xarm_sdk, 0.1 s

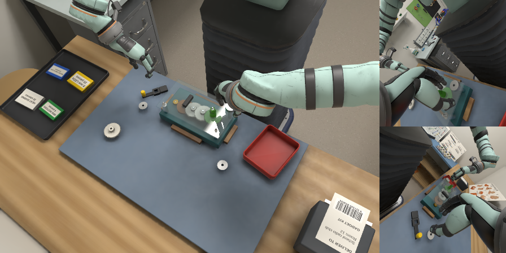R 392 -170 958, 0 0 -100, 0 100 0, 35, tips 13 16 105, 18 63 106, 3 63 106. L 376 98 946, 1 0 -100, 43 90 1, 34, tips 13 -16 105, 18 -63 105, 3 -63 105. Base. Camera 734 285 1558, -37 -34 -86, -55 83 -10
right.set_servo_cartesian([392.4, -169.7, 958.5, 179.9, -0.2, 180.0])
right.set_gripper_position(365)
right.move_thumb(13.0, 15.7, 105.0)
right.move_index(17.5, 62.7, 105.5)
right.move_middle(3.3, 63.0, 105.7)
left.set_servo_cartesian([375.7, 98.0, 946.4, 179.7, 0.2, 154.6])
left.set_gripper_position(361)
left.move_thumb(12.7, -15.8, 104.5)
left.move_index(17.9, -62.7, 105.4)
left.move_middle(3.3, -62.6, 105.0)
base.move(0.0, 0.0, 0.0)

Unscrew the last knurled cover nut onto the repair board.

right.set_servo_cartesian([392.6, -169.6, 958.4, 180.0, -0.2, 180.0])
right.set_gripper_position(364)
right.move_thumb(13.1, 15.1, 105.0)
right.move_index(17.6, 62.6, 105.5)
right.move_middle(3.3, 63.1, 105.7)
left.set_servo_cartesian([360.6, 92.2, 939.1, 179.8, -0.1, 145.5])
left.set_gripper_position(357)
left.move_thumb(12.9, -15.6, 104.5)
left.move_index(17.9, -62.1, 105.4)
left.move_middle(3.3, -61.9, 105.0)
base.move(0.0, -0.1, 0.0)
